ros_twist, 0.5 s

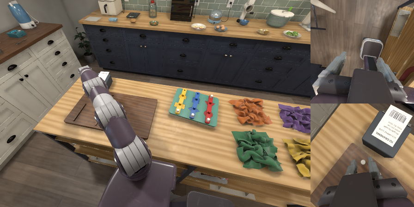R 556 -652 95, 35 -32 -88, -66 -75 1, 36. L 317 231 186, 0 0 -100, 0 -100 0, 94. Base. Head -78 51. Camera -42 -76 752, 13 -61 -78, -98 -21 0

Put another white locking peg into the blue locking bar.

right_twist: {linear: {x: 0.001, y: 0.000, z: -0.045}, angular: {x: 0.01, y: -0.01, z: 0.00}}
right_gripper: {position: 0.036}
left_twist: {linear: {x: 0.000, y: 0.000, z: 0.000}, angular: {x: 0.00, y: 0.00, z: 0.00}}
left_gripper: {position: 0.094}
cmd_vel: {linear: {x: 0.000, y: 0.000}, angular: {z: 0.000}}
head: {pan: 0.00, tilt: 0.00}
